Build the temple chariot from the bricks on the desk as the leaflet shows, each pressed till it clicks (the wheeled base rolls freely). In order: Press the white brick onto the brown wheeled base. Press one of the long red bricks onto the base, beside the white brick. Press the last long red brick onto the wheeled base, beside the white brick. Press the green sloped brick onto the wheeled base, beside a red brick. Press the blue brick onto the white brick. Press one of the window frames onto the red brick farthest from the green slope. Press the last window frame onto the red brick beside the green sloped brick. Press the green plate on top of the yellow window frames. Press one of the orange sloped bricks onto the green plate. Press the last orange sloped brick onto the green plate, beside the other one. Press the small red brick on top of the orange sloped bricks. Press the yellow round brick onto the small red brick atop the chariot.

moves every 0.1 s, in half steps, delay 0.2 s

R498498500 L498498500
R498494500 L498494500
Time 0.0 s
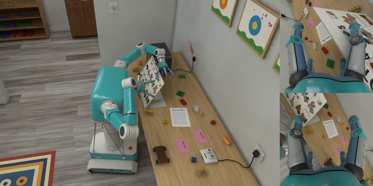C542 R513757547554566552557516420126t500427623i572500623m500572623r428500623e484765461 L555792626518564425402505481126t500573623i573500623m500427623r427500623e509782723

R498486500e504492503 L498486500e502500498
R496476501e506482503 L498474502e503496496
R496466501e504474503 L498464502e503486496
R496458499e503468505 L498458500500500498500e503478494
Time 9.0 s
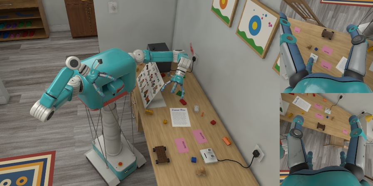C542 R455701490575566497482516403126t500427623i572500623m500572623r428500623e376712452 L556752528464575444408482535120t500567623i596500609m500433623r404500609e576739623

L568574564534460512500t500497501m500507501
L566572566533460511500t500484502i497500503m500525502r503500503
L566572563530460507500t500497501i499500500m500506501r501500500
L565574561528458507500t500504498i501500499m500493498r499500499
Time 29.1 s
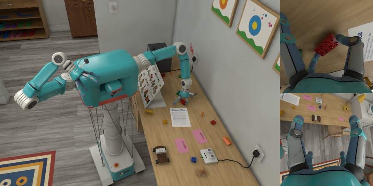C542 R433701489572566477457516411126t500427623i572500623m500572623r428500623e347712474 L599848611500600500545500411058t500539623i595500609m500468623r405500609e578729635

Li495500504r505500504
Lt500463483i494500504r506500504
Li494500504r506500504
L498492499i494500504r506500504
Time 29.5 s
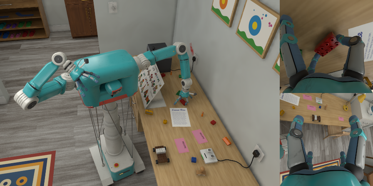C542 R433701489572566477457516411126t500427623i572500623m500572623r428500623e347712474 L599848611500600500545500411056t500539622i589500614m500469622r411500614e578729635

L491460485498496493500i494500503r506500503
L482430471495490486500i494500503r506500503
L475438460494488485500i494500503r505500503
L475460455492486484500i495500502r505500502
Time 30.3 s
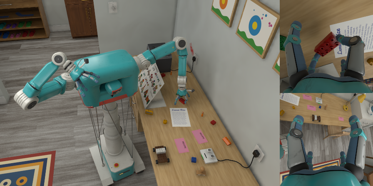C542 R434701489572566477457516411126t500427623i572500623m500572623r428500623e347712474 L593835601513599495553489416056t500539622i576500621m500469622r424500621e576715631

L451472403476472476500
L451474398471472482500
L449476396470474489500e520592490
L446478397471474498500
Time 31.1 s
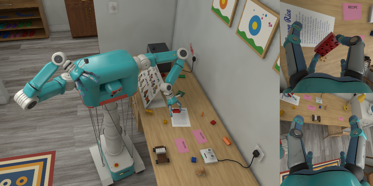C542 R433701489572566477457516411126t500427623i572500623m500572623r428500623e347712474 L573824561542587474572451451056t500539622i575500622m500469622r425500622e582743628

L447494392480476525500e492588420
L447496392486476527500e484582406
L447498392495476529500
L447500392505474529500
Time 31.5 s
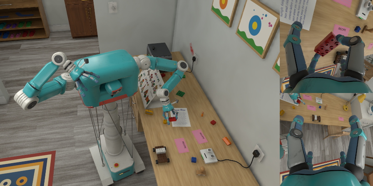C542 R434701489572566477457516411126t500427623i572500623m500572623r428500623e347712474 L560822534533587463587457477056t500539622i575500622m500469622r425500622e581764613

L447506390515472530500
L447512390525472530500
L449516394531472529500
L451522401532472527500
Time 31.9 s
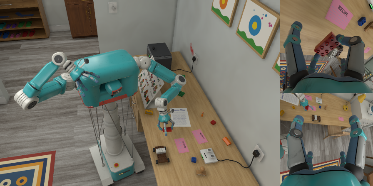C542 R434701489572566477457516411126t500427623i572500623m500572623r428500623e347712474 L548824509520594471597478495056t500539622i575500622m500469622r425500622e574779587

L464532426525478520500
L477538454517486511500
L490528480509494505500
L497508495502498501500
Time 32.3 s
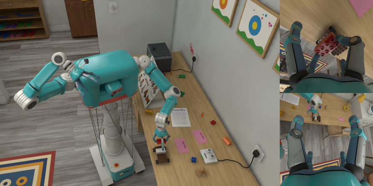C542 R433701489572566477457516411126t500427623i572500623m500572623r428500623e347712474 L537829489504600496599496512056t500539622i575500622m500469622r425500622e560781559

L500498500
hold
hold
hold
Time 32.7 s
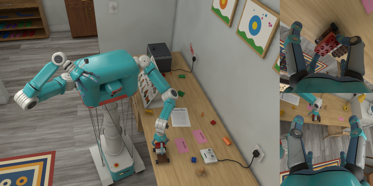C542 R434701489572566477457516411126t500427623i572500623m500572623r428500623e347712474 L536833486502600500599498515056t500539622i575500622m500469622r425500622e556781555

L501500506
L500504510
L499514507500502500500
L500522503
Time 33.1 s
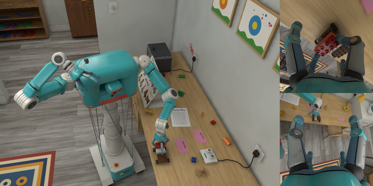C542 R434701489572566477457516411126t500427623i572500623m500572623r428500623e347712474 L536833486502600500599498515056t500539622i575500622m500469622r425500622e556782556

L500522500
L498516499
L498510499
L500506500
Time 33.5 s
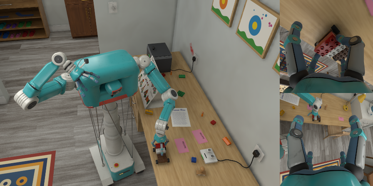C542 R434701489572566477457516411126t500427623i572500623m500572623r428500623e347712474 L536837487502600500599498514056t500539622i575500622m500469622r425500622e556783557

L499504502
L499504502
hold
hold
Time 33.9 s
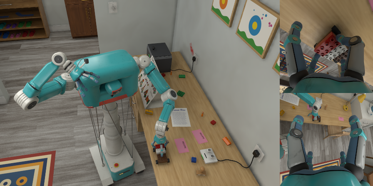C542 R434701489572566477457516411126t500427623i572500623m500572623r428500623e347712474 L536840487502600500599498514056t500539622i575500622m500469622r425500622e555784557

hold
L500506503
L500514503
L500520503
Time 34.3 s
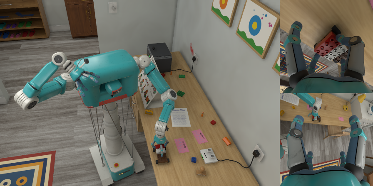C542 R433701489572566477457516411126t500427623i572500623m500572623r428500623e347712474 L536840487502600500599498514056t500539622i575500622m500469622r425500622e555784556

L500524503m500546470
L499526504m500546469
L499526504
hold
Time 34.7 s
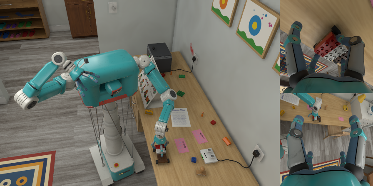C542 R433701489572566477457516411126t500427623i572500623m500572623r428500623e347712474 L536841486503600499599498514056t500538622i575500622m500469622r425500622e554784556

hold
hold
L499518507t500480494m500527489
L501512508t500499500m500501501
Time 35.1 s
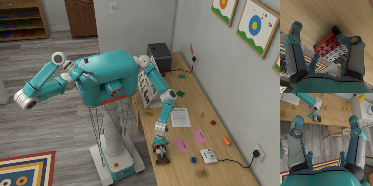C542 R433701489572566477457516411126t500427623i572500623m500572623r428500623e347712474 L536842486503600499599497514056t500539622i575500622m500469621r425500622e554784556

L499508507t500501500m500499500
L501504506t500502500m500498500
L502496501t500503500m500498500
L500492500t500507500i506500497m500489500r494500497
